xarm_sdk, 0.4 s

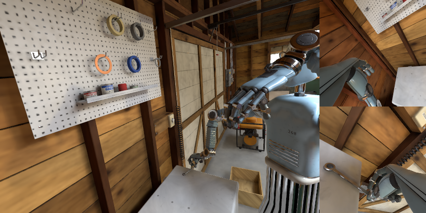R 360 -540 18, 1 0 -100, 40 -92 0, 14, tips 16 74 127, 25 104 127, 7 105 127, -9 63 72, -21 61 63. L 470 192 674, 0 0 -100, -100 0 0, 108, tips 16 -23 126, 25 -155 127, 6 -155 127, -11 -156 122, -28 -156 103. Camera 798 557 834, -17 -96 -21, -97 20 -12
right.set_servo_cartesian([359.8, -539.6, 17.8, 179.8, -0.2, 23.7])
right.set_gripper_position(113)
right.move_thumb(16.1, 73.6, 127.0)
right.move_index(25.5, 104.5, 127.2)
right.move_middle(7.0, 104.5, 127.3)
right.move_ring(-9.1, 63.1, 71.8)
right.move_little(-20.7, 60.6, 63.0)
left.set_servo_cartesian([470.2, 191.9, 674.3, 179.9, -0.1, -90.1])
left.set_gripper_position(850)
left.move_thumb(16.1, -22.9, 126.4)
left.move_index(24.9, -155.2, 127.3)
left.move_middle(6.5, -155.1, 127.3)
left.move_ring(-11.4, -155.8, 122.5)
left.move_little(-28.0, -155.7, 103.1)

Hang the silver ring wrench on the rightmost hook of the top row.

right.set_servo_cartesian([369.9, -530.1, 11.3, 179.8, -0.2, 23.6])
right.set_gripper_position(115)
right.move_thumb(16.1, 73.6, 125.9)
right.move_index(25.3, 105.0, 127.8)
right.move_middle(7.2, 103.9, 127.5)
right.move_ring(-9.1, 63.1, 71.9)
right.move_little(-20.1, 60.7, 63.0)
left.set_servo_cartesian([470.3, 191.9, 674.3, 179.9, -0.1, -90.1])
